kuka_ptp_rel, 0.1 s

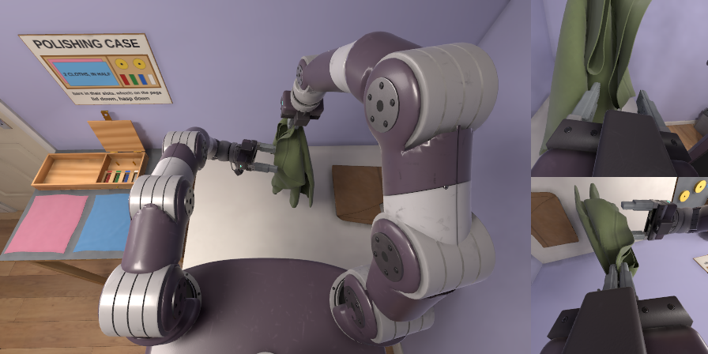R joints -14 13 20 94 1 33 -168, 514 -77 1335, 33 9 -94, -3 100 9, 8. L joints -1 81 14 52 -99 -96 32, 504 -34 1175, -20 -98 1, -98 20 0, 68. Torso joints 990. Base. Head 0 58. Camera 14 0 1851, 53 0 -85, 0 -100 0

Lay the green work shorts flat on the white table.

L: PTP_REL {A1 -0.67, A2 -0.13, A3 0.13, A4 0.18, A5 0.57, A6 0.37, A7 -0.14}
